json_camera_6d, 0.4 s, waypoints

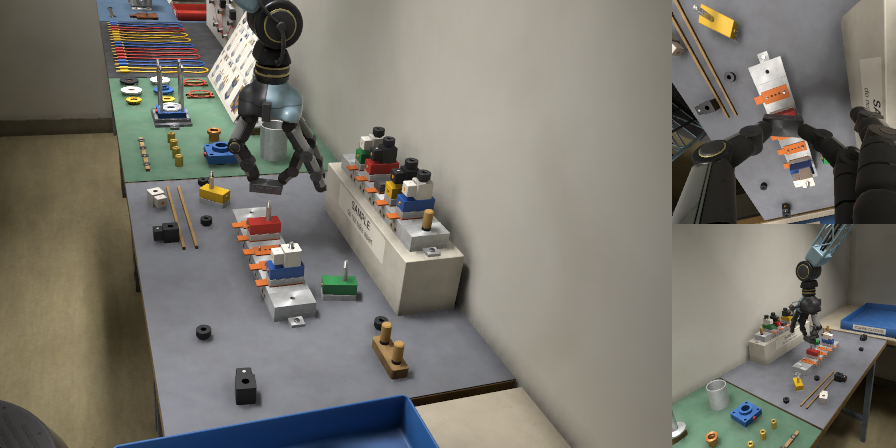R -126 -99 1264, -9 87 48, 100 10 0, 34, tips 0 -28 176, 30 95 176, 0 29 179, -30 101 174. Camera 681, 9 -88 -47
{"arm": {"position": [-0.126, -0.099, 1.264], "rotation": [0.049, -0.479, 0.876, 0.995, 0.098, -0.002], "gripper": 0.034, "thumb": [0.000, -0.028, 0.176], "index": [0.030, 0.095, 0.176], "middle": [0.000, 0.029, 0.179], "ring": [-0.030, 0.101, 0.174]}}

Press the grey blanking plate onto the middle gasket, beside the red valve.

{"arm": {"position": [-0.113, -0.029, 1.224], "rotation": [-0.318, -0.477, 0.819, 0.944, -0.082, 0.319], "gripper": 0.019, "thumb": [0.000, 0.002, 0.163], "index": [0.030, 0.095, 0.176], "middle": [0.000, -0.015, 0.158], "ring": [-0.030, 0.101, 0.174]}}
